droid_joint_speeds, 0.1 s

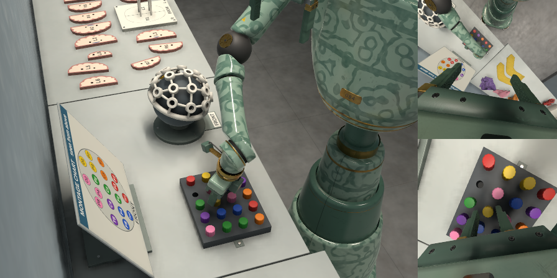R joints 48 16 -80 61 70 -93 -20, 455 -172 859, 4 -25 -97, -99 -17 1, 37. L joints 130 -6 -102 63 -88 116 -152, 405 -74 1413, 0 0 -100, 0 100 0, 110. Torso joints 510. Base. Camera 1180 427 1959, -55 -48 -69, -67 74 2

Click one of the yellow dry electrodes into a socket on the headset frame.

[-0.04, -0.07, -0.01, -0.22, -0.09, 0.19, -0.15, 0.66, 0.00, -0.01, 0.00, -0.01, 0.00, 0.00, 0.00, 0.00, 0.000, 0.000, 0.000, 0.00]
